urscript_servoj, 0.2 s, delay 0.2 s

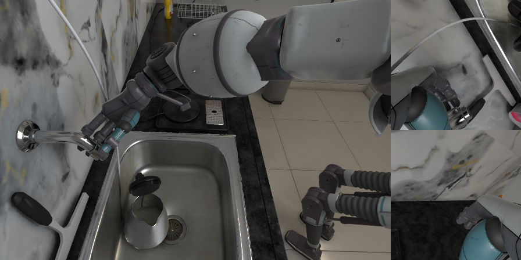R joints 146 10 -82 68 -105 90 -123, 858 118 1278, 0 0 -100, 100 0 0, 119, tips 21 -14 152, 30 130 154, 6 130 155. L joints 21 128 -15 98 57 -65 4, 576 862 1106, -40 89 -22, -84 -25 49, 47, tips 21 -25 153, 30 -91 154, 6 -92 154. Torso joints 349. Camera 201 942 1513, 47 -50 -72, -70 -72 4
servoj([2.5517, 0.1680, -1.4335, 1.1861, -1.8245, 1.5703, -2.1400]) # right
rq_move(0) # right
set_thumb([0.021, -0.014, 0.152]) # right
set_index([0.030, 0.130, 0.154]) # right
set_middle([0.006, 0.130, 0.155]) # right
servoj([0.3657, 2.2260, -0.2617, 1.7150, 0.9949, -1.1339, 0.0660]) # left
rq_move(155) # left
set_thumb([0.021, -0.025, 0.153]) # left
set_index([0.030, -0.091, 0.154]) # left
set_middle([0.006, -0.092, 0.154]) # left
set_torso([0.349])

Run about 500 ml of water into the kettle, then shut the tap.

servoj([0.3652, 2.2262, -0.2614, 1.7157, 0.9930, -1.1343, 0.0677]) # left
rq_move(186) # left
set_thumb([0.021, -0.032, 0.153]) # left
set_index([0.030, -0.083, 0.154]) # left
set_middle([0.006, -0.083, 0.154]) # left
